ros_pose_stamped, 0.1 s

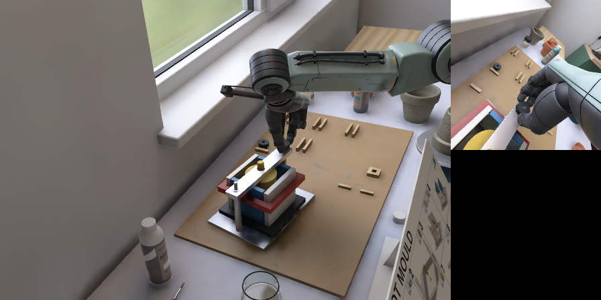R 602 165 908, 0 -1 -100, -2 -100 1, 20, tips 15 34 148, 32 72 149, 8 75 150, -14 51 67. Camera 320 1020 1478, 38 -75 -55, -91 -41 -7
pose: {position: {x: 0.6023, y: 0.1650, z: 0.9079}, orientation: {x: 1.000, y: -0.008, z: -0.001, w: 0.005}}
gripper: {position: 0.0201}
thumb: {thumb_x: 0.0146, thumb_y: 0.0344, thumb_z: 0.1475}
index: {index_x: 0.0324, index_y: 0.0723, index_z: 0.1493}
middle: {middle_x: 0.0079, middle_y: 0.0748, middle_z: 0.1497}
ring: {ring_x: -0.0142, ring_y: 0.0514, ring_z: 0.0670}

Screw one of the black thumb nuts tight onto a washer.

pose: {position: {x: 0.6004, y: 0.1647, z: 0.9093}, orientation: {x: 1.000, y: -0.012, z: -0.001, w: 0.001}}
gripper: {position: 0.0066}
thumb: {thumb_x: 0.0171, thumb_y: 0.0378, thumb_z: 0.1470}
index: {index_x: 0.0320, index_y: 0.0708, index_z: 0.1488}
middle: {middle_x: 0.0078, middle_y: 0.0733, middle_z: 0.1492}
ring: {ring_x: -0.0142, ring_y: 0.0515, ring_z: 0.0669}
